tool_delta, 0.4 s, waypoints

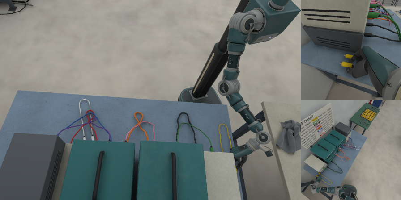R 551 1078 199, -3 80 -60, -100 0 5, 5, tips 15 33 124, 16 60 124, 7 44 63, -10 41 57, -21 41 52. Base. Camera 1108, 7 87 49, 100 -8 0

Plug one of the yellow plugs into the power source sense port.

R477503420500500500495t502518494i503482493m500500500r500502499l500500500 B500500500
